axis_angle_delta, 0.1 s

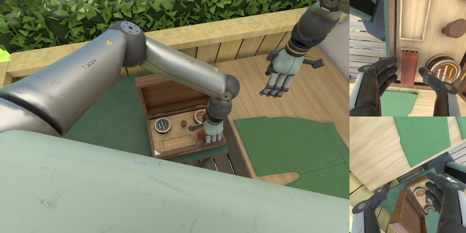R 556 -244 300, -1 0 -100, -100 -1 1, 78, tips 0 -49 145, 23 47 147, 0 47 147, -23 47 147. L 399 -75 94, -2 -1 -100, 90 44 -2, 47, tips 0 34 145, 23 -31 147, 0 -31 147, -23 -31 147. Base. Head 12 64. Camera 114 11 798, 43 9 -90, 21 -98 0

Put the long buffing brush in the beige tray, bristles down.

right position: 0.0 0.0 0.0; thumb: 0.0 0.0 0.0; index: 0.0 0.0 0.0; middle: 0.0 0.0 0.0; ring: 0.0 0.0 0.0
left position: -0.2 0.9 2.0; rotation: 0.18 -0.68 -0.71 0.3; gripper: 6.8; thumb: 0.0 1.1 0.0; index: 0.0 -1.0 0.0; middle: 0.0 -1.0 0.0; ring: 0.0 -1.0 0.0
base: 0.0 0.0 0.0
head: 0.1 0.0
